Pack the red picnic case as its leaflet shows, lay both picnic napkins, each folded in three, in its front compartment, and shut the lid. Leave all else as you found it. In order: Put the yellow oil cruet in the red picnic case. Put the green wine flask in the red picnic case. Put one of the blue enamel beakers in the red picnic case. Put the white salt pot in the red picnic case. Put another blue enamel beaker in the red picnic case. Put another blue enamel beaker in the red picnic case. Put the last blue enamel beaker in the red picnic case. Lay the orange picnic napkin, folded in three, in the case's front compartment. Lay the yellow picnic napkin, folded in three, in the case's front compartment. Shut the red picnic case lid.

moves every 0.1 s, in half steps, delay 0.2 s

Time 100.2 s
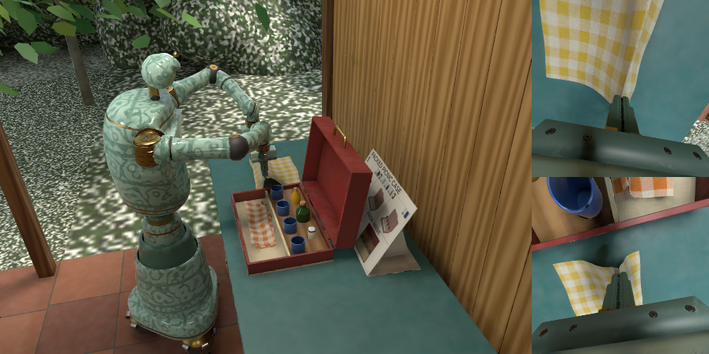C531 R480768699501600500402501481002e461696631 L468768759501600500402501481002e421685807

R477390497e493436490 L479390492e474450505
R476394495 L478394494e476452501
R478394491 L480394488
R484406468 L487408463
R493420443 L497424436
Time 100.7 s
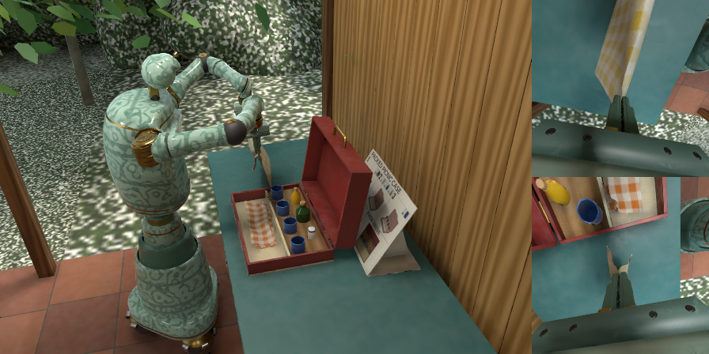C531 R475738698501600500402501481002e460678627 L463737758501600500402501481002e413671809

R505452415 L508454410
R514484398 L515484397
R520498393 L520498393497500500500
R520500393 L521500392
R517500393 L518500392
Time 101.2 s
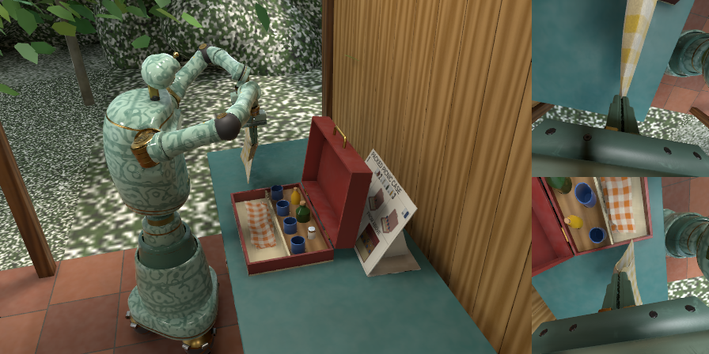C531 R474721681501600500402501481002e456668610 L463721739499600501402500481002e421658797

R517500390 L518500389e553480405
R517500390 L520500390
R517500393 L521500392
R518500394 L520500393
R518500392 L520502390
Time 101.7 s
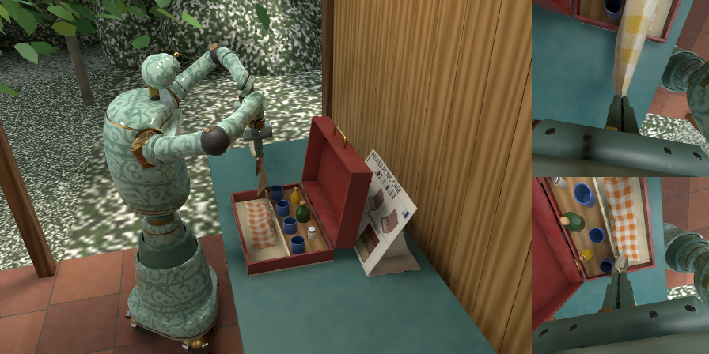C531 R480721651501600500402501481002e448668585 L469721709499600501402499481002e437652773

R520502390 L521500389
R520500390 L521500389
R518500394 L520500393
R518500400 L518502397e510534400
R513500421 L516502418e509542422
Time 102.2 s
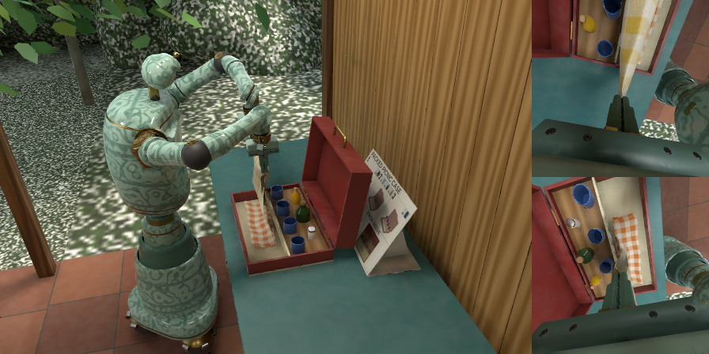C531 R485722621500600500402500481002e435671568 L474722679499600501402499481002e445655744

R508498448 L511500445e507536446
R503498475 L506500475e503520475
Le503510497
R500498500
hold
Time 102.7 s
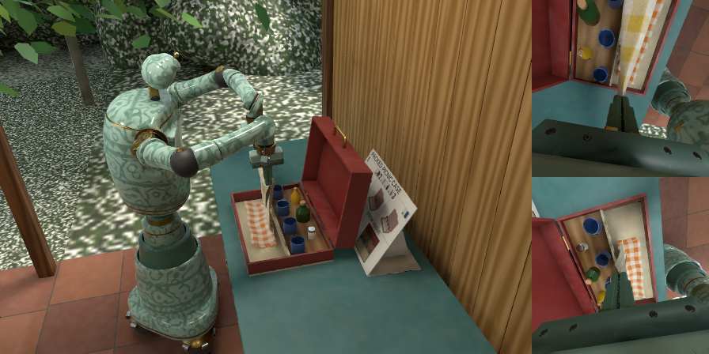C531 R489722602500600500402500481002e428672562 L478722660499600500402499481002e446663726

L499498499
hold
hold
R499500501 L500498500
hold
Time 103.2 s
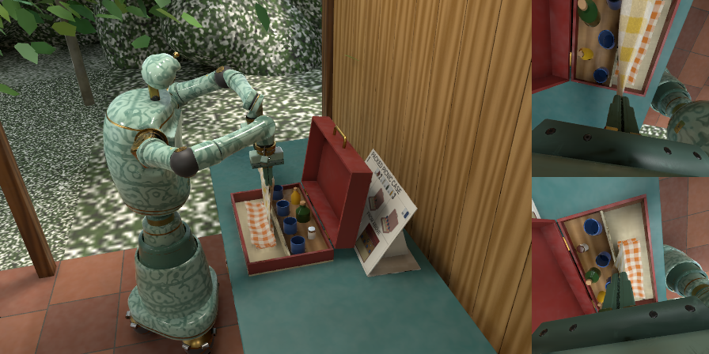C531 R489722602500600500402500481002e428672562 L478722660500600500402500481002e447663726

hold
hold
hold
hold
hold
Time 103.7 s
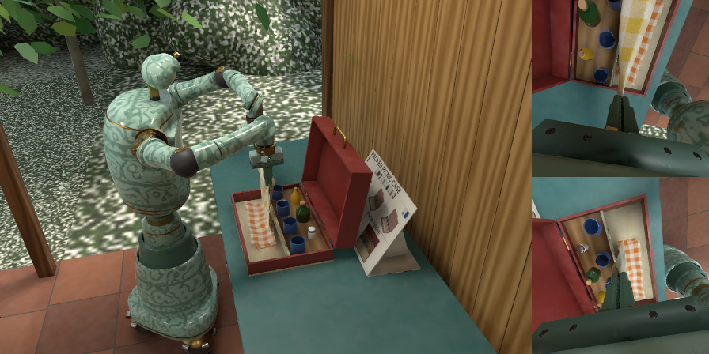C531 R489722602500600500402500481002e428672562 L478722660500600500402500481002e447663726

hold
hold
hold
hold
hold
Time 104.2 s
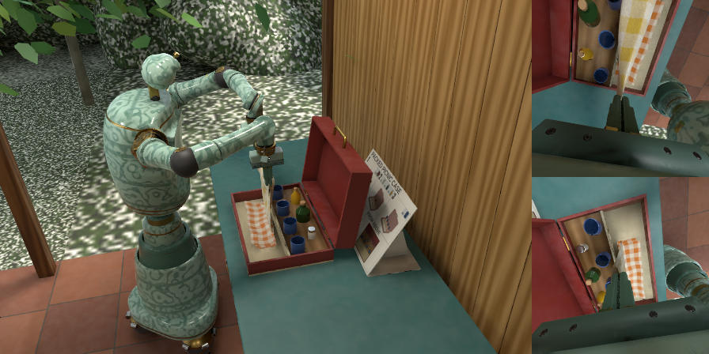C531 R489722602500600500402500481002e428672562 L478722660500600500402500481002e447663726

hold
hold
hold
hold
hold
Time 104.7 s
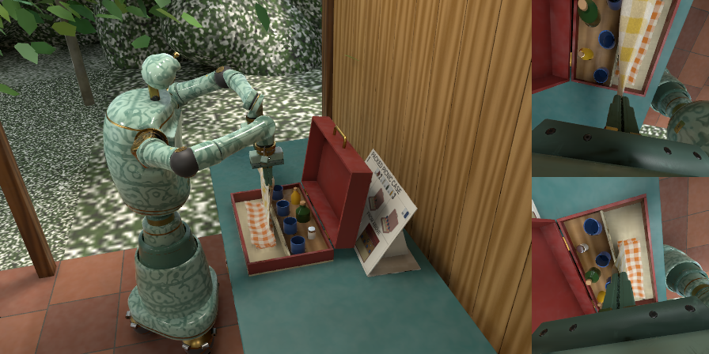C531 R489722602500600500402500481002e428672562 L478722660500600500402500481002e447663726

hold
R499516501 L497516500
R499536501 L497536500e514532503
R500552500 L500552500e518542508
R497560500 L497560500
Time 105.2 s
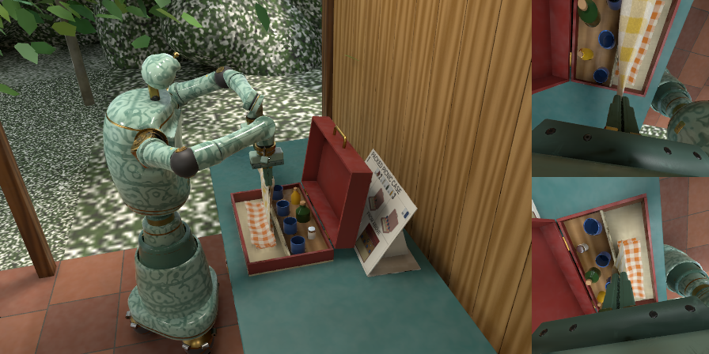C531 R489722602500600500402500481002e429673562 L478722660500600500402500481002e447664726

R483558497 L482560498
R468554495 L468554495
R459550492 L459552492
R455548490 L456548492
R454548492 L456548492
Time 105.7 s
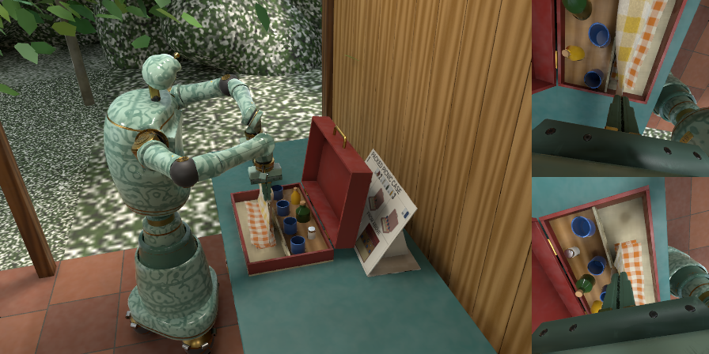C531 R485739602500600500402500481002e427680559 L474739659500600500402500481002e450674727

R455548493 L456546492
R455548493 L454548492500500500500
R455546490 L454548492
R455546490 L456546492
R461548493 L461546493
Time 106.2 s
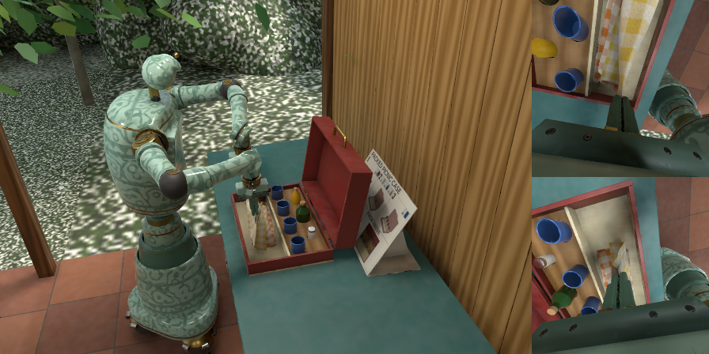C531 R473752599500600500402500480002e418687553 L462753657500600500402500481002e451679726

R494542500 L494540500
R528536506 L527536508
R549528511 L549530511
R556526510 L556528513
R554530510 L555530511
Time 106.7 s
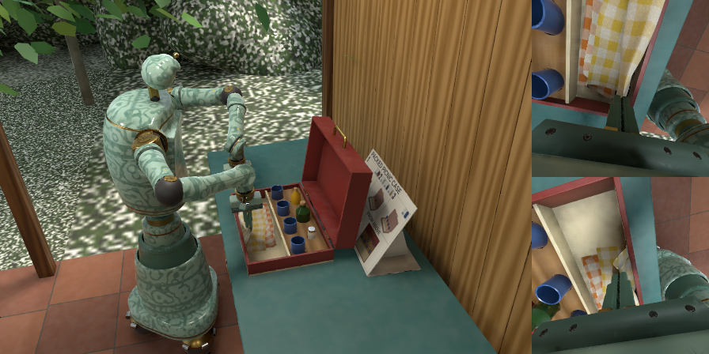C531 R469765599500600500402500481002e417691552 L458765656500600500402500480002e452686725

R551536510 L552538511
R548542510e543510531 L548544510
R544546508 L541546508
R534540507 L532542508
R525532503 L524534505
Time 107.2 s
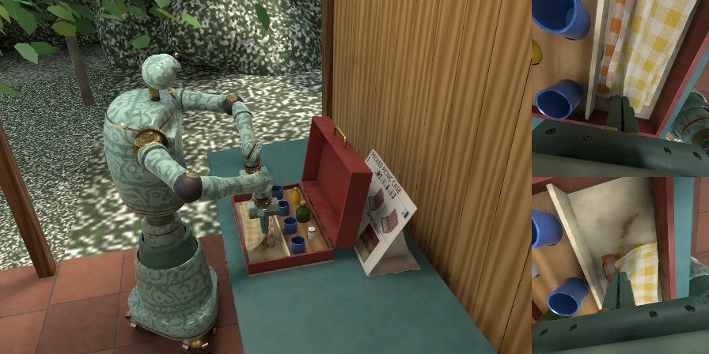C531 R483775601499600500402499480002e430694560 L473775659499600500402499480002e452696724

R514518503 L513516502
R504504502
hold
hold
L500500500
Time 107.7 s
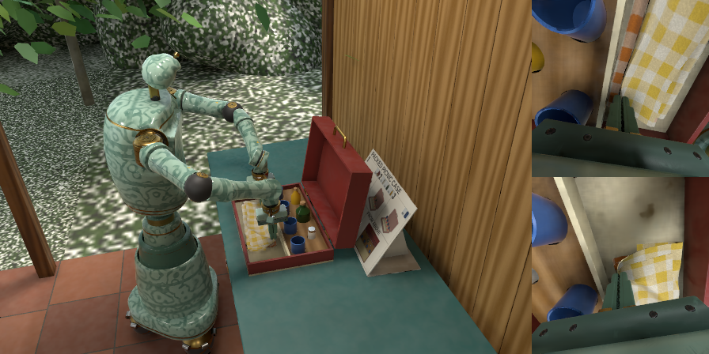C531 R489782603500600500402500480002e435697564 L478782660500600500402500481002e451702723

hold
R499498501500500500515 L499500501500500500515
hold
L500498500
hold
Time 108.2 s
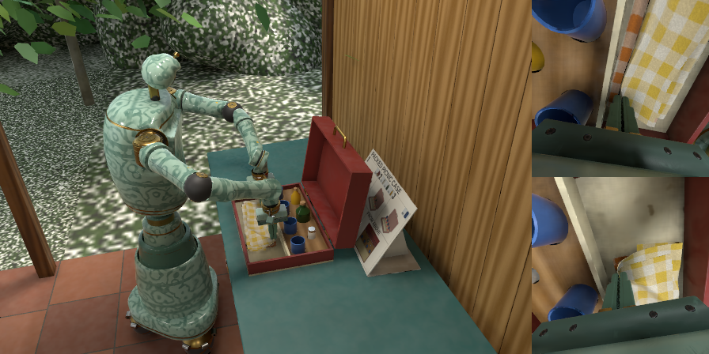C531 R489782603500600500402500480014e435697564 L478782660500600500402500481007e451702723

R499488499 L499488499
R499470499 L497468500
R499442501 L496442507
R497412503 L490420515500500500503e509438527
R501396504 L475426538500500500508e512432547
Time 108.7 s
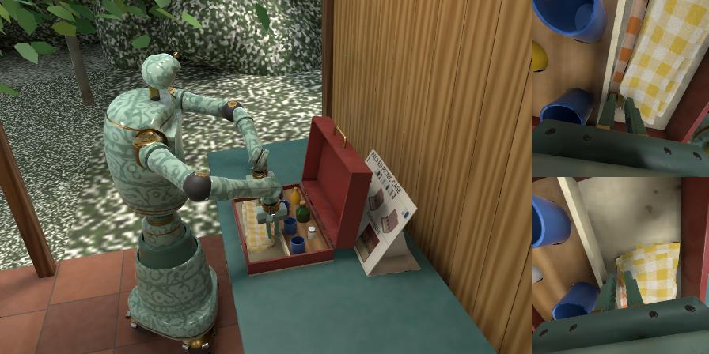C531 R489779602500600500402500481017e434695564 L478779660500600500402500480017e451700724

R508394506500500497500 L457454568
R525398515502500490503 L445476591501500501506
R549406525503500483500 L442484596
R566414534503500477503 L441484595501500501507
R570420536503500475500 L442484593
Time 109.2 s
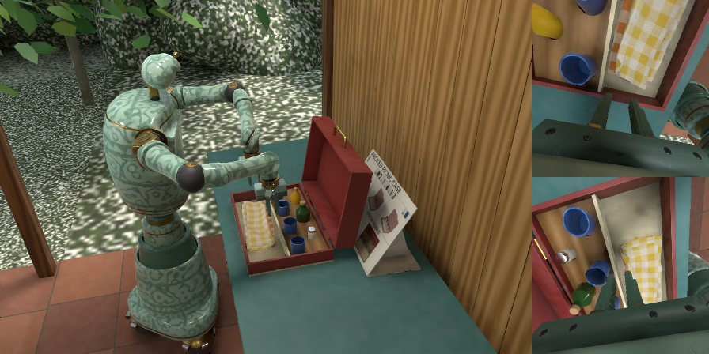C531 R492753604504600501402504480020e432685562 L470764674501600500402501481031e454685741

R571418537505500473500 L448486582
R571416537506500472500 L460490563
R571418537506500472505 L475494538
R571418537505500473500 L490498515
R573418536505500473500 L496500504501500501503
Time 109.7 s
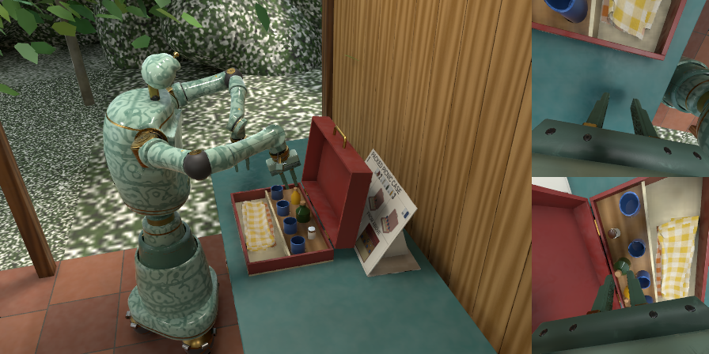C531 R511729614527596505406528481023e437678568 L456760696501600499402501481038e450678764

R573416536506500472500 L499500501
R571416537505500470505
R570416536504500472500
R570416536505500473500
R570416536506500472500
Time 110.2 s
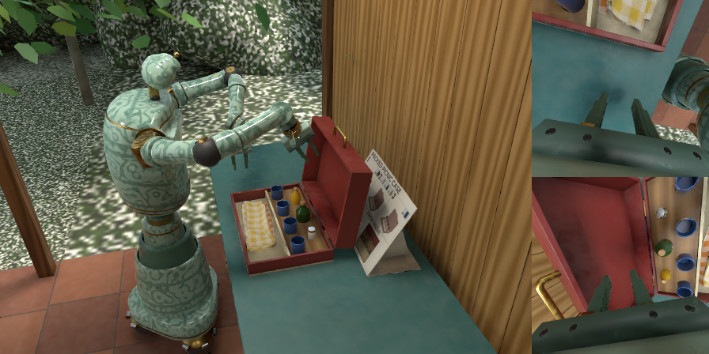C531 R532707624550586510416551483033e445672578 L455760698500600500402500480041e449677765

R560428531503502475503
R543446522502502482500
R525466512502500487500
R510486504
hold
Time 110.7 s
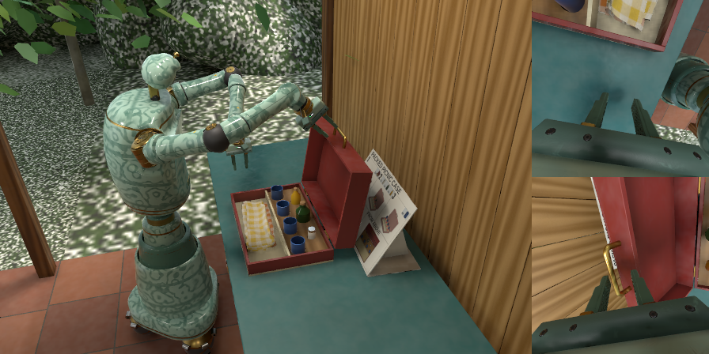C531 R549687633567573513429569486036e451667592 L455760698500600500402500480041e450677765

hold
hold
hold
hold
L501500501
hold
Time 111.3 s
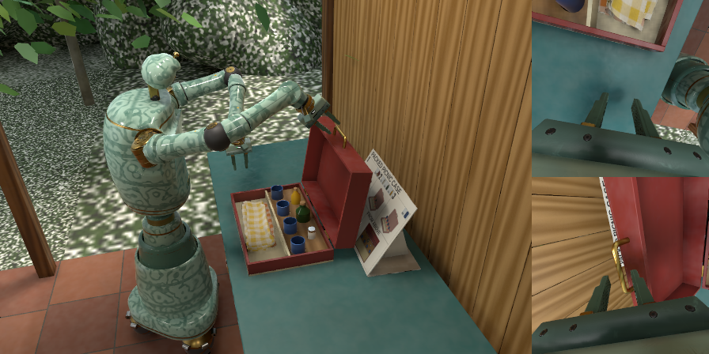C531 R550686634569571513431571486036e451667592 L455760698500600500402500480041e449677765

hold
hold
R508508503
R518518505
R527526508
R532530508
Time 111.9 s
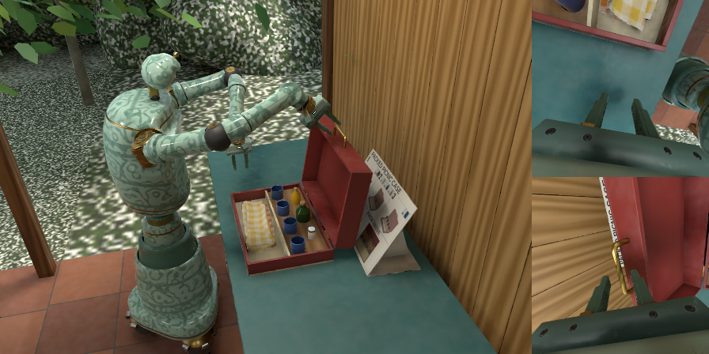C531 R551686634569571513431571486036e451668593 L455760698500600500402500480041e449677765

R530528508
R522520506
R511510503
hold
hold
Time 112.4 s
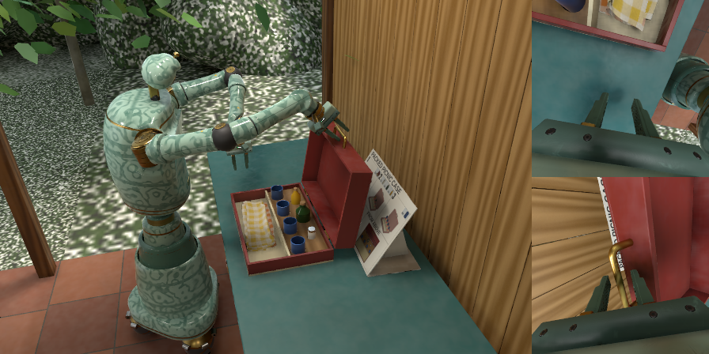C531 R559694636569571514430570486036e455672601 L455760699500600500402500480041e449677765

R499498499500500500464
hold
hold
hold
R494498500
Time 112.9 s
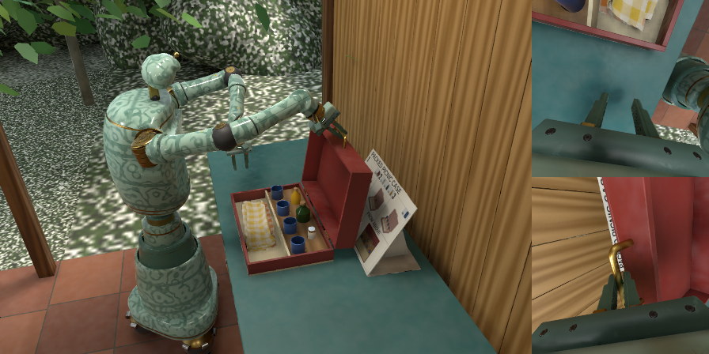C531 R559694636569571514430570486011e456672601 L455760698500600500402500481041e449677765

R480496497498500504500
R456492492498500510500
R424488487497500517500
R401488483495500524500
R394496482496498528500
R393504483495498530500
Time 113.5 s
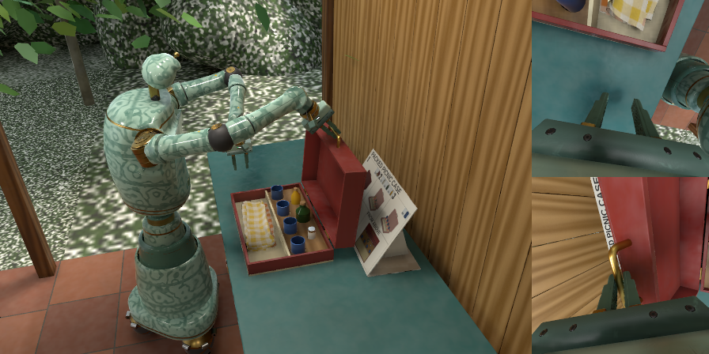C531 R550692634565575512426566486012e452669594 L455760699500600500402500480041e450677765

R392510482495500530500
R392516482495500530500
R393522483495500530500
R393528483496500531500
R394534485496500531500
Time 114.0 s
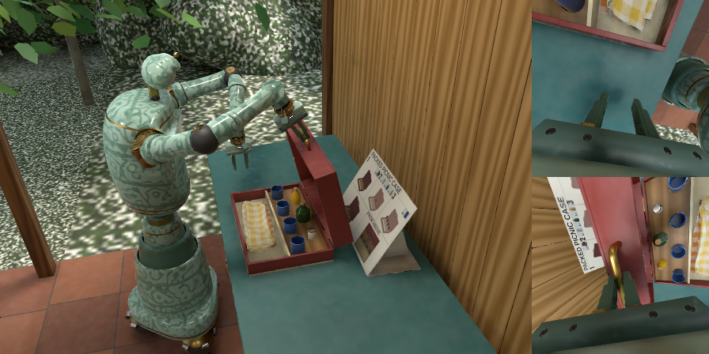C531 R521693628546589508413546483011e441663579 L455760698500600500402500481041e449677765

R397540485496500531500
R398546486496500531500
R403550488496502528500
R408554488496502528500
R411560488496502528500
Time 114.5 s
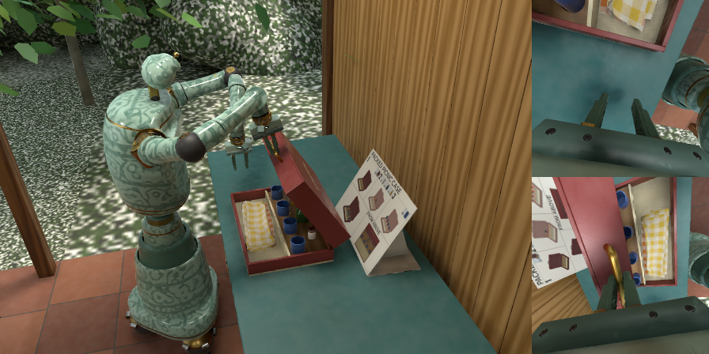C531 R496701623524597504405524481012e432664569 L455760698500600500402500481041e449677765

R415566489498502524500
R422570491500502517500e474532470
R429576493e471536470
R435578493e468540469
R441582493
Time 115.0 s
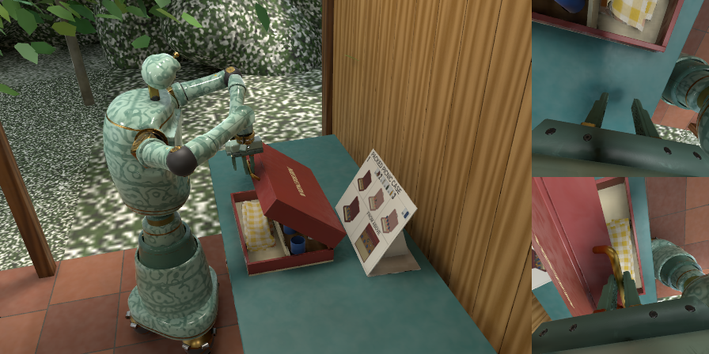C531 R470720618502600500402502479012e425671560 L455760698500600500402500481041e450677765

R448584494
R452588496
R459590498
R465590498
R472586499
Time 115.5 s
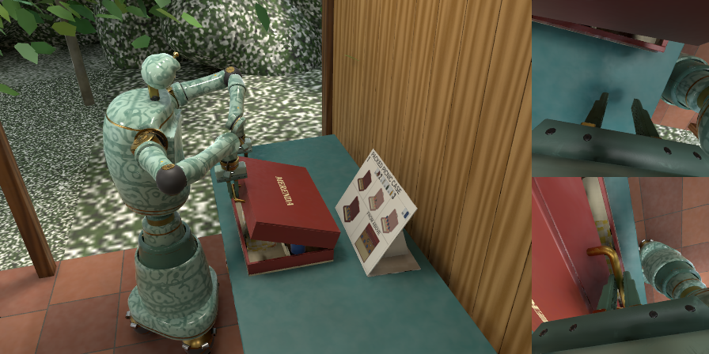C531 R455741615501600499402501480012e417683553 L455760698500600500402500480041e449677765

R480574500
R486556500
R490540501
R493530501
R494516503
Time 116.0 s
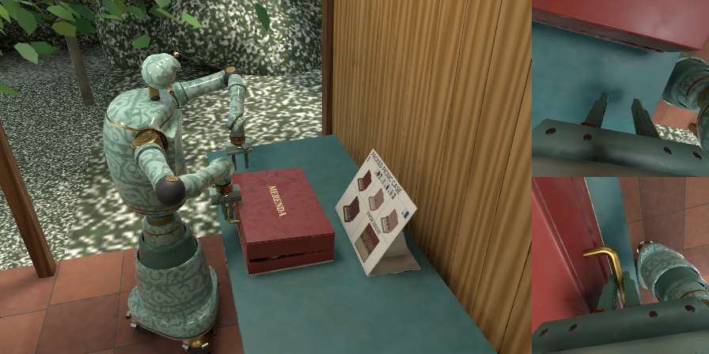C531 R448766613501600500402501479012e415691551 L455760698500600500402500480041e449677765

R496504501500502503514
hold
R500500500500502500500
R500500500
R500496500
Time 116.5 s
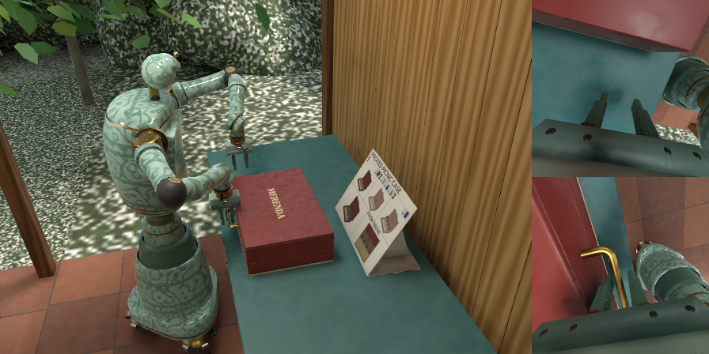C531 R446770614500600500402500480026e416693552 L455760699500600500402500480041e449677765

R500480500
R500458500500500500503
R503430497e486474494
R509410489500500500515e479468492
R525412468
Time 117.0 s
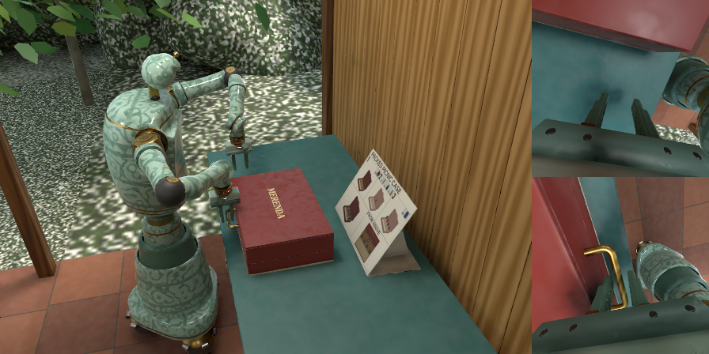C531 R447766613500600500402500481029e415691551 L455760698500600500402500481041e449677765

R538428450500500500506
R534446454
R525464468
R513482482
hold
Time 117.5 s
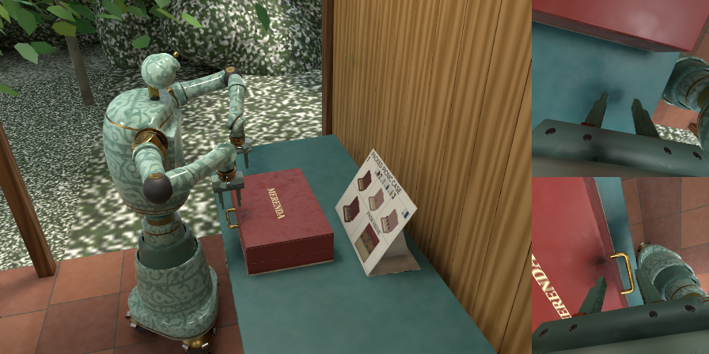C531 R453745605501600500402501481050e407686548 L455760698500600500402500480041e449677765

R500498500
hold
hold
hold
hold
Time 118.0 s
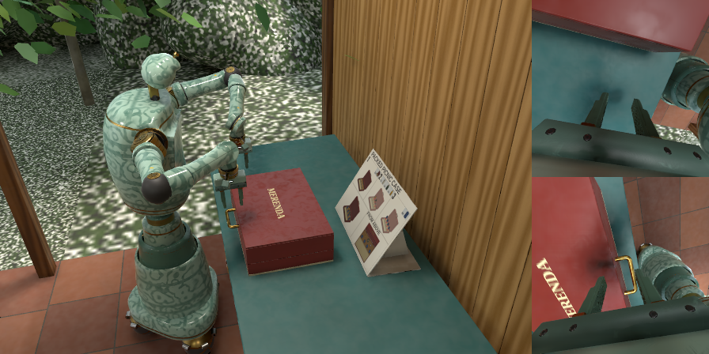C531 R455743603500600500402500481050e407686548 L455760698500600500402500480041e449677765

hold
hold
hold
hold
hold
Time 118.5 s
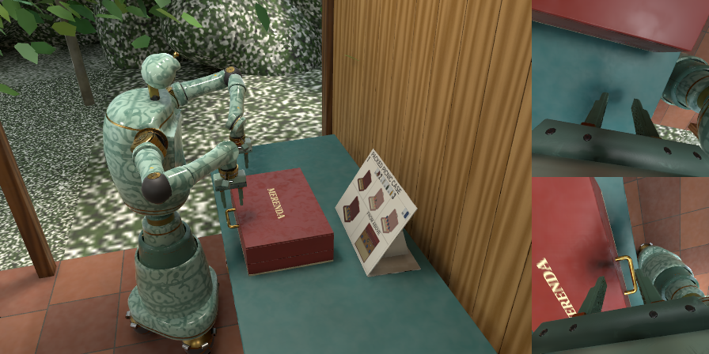C531 R455743603500600500402500481050e407686548 L455760698500600500402500480041e449677765

hold
hold
hold
hold
hold
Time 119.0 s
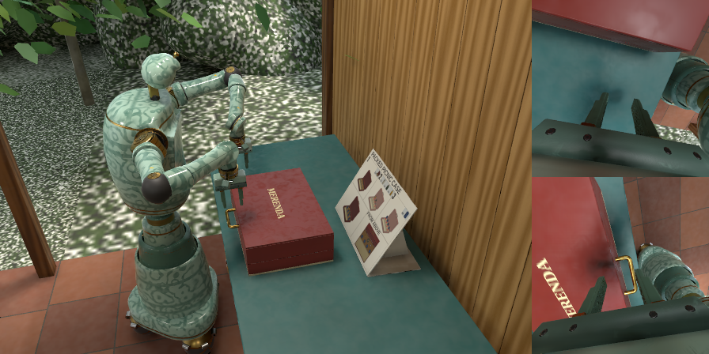C531 R455743603500600500402500481050e407686548 L455760699500600500402500480041e449677765

done
